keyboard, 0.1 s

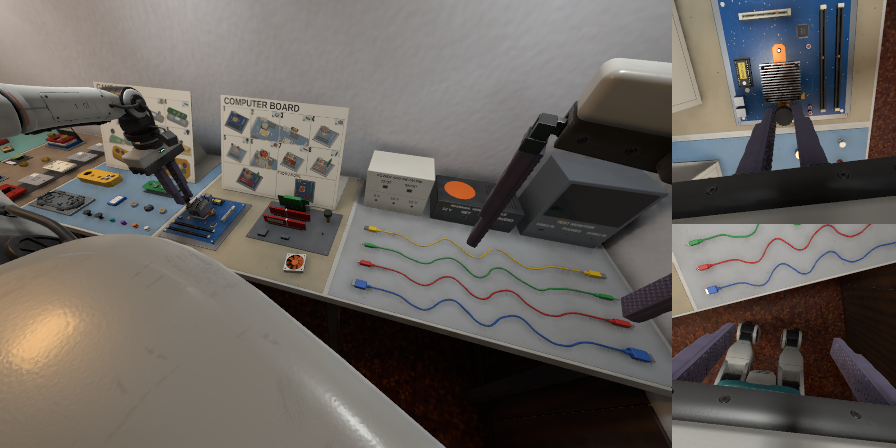R 220 197 129, 0 100 0, 79 0 -61, 128. L -454 428 519, 0 100 0, -21 0 -98, 23. Head 38 46. Camera 494, 0 73 69, 100 0 0

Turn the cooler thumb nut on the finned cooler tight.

L> e13 x23
